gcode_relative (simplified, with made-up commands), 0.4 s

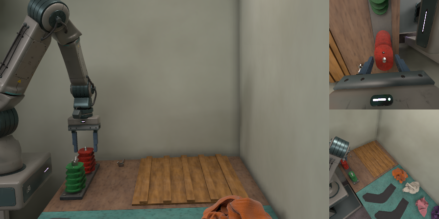R 298 218 94, -1 0 -100, -100 0 1, 61. Base. Camera 605 -1321 478, -1 99 -16, 100 0 -3

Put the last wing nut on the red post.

G91 G1 X1.0 Y1.0 Z16.1
